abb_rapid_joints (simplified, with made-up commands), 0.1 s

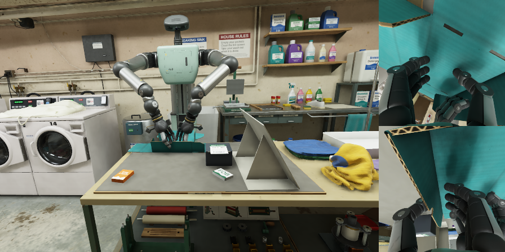R joints 78 19 -110 70 -46 10 -32, 583 -23 878, 0 38 -93, -100 6 2, 22, tips 0 -26 143, 23 14 145, 0 14 145, -23 14 145. L joints 78 20 -116 77 -46 17 -14, 499 31 860, -20 -38 -90, 93 22 -30, 48, tips 0 32 144, 23 -33 146, 0 -33 146, -23 -33 147. Torso joints 862. Base. Camera 1567 146 1222, -97 -6 -24, -5 100 -4
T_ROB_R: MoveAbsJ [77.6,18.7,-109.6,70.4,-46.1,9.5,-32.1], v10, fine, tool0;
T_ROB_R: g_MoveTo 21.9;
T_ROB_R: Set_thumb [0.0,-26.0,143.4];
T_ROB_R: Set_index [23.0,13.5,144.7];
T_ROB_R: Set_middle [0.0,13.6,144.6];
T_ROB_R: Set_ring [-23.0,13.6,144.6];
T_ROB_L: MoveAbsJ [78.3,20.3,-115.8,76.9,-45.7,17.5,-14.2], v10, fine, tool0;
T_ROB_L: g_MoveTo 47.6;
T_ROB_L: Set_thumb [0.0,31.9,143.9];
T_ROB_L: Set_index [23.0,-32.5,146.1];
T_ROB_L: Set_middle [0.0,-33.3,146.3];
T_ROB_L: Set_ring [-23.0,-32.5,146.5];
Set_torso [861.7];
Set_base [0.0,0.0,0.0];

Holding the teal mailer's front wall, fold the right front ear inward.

T_ROB_R: MoveAbsJ [77.5,18.3,-109.7,69.8,-46.2,10.0,-32.3], v30, fine, tool0;
T_ROB_R: g_MoveTo 0.0;
T_ROB_R: Set_thumb [0.0,0.0,133.3];
T_ROB_R: Set_index [23.0,1.5,140.7];
T_ROB_R: Set_middle [0.0,1.6,140.6];
T_ROB_R: Set_ring [-23.0,1.6,140.6];
T_ROB_L: MoveAbsJ [77.5,19.5,-116.3,74.9,-45.6,18.4,-14.8], v80, fine, tool0;
T_ROB_L: g_MoveTo 70.9;
T_ROB_L: Set_thumb [0.0,55.9,145.8];
T_ROB_L: Set_index [23.0,-32.8,146.1];
T_ROB_L: Set_middle [0.0,-33.4,146.2];
T_ROB_L: Set_ring [-23.0,-32.3,146.5];
Set_base [-0.1,-0.1,0.0];
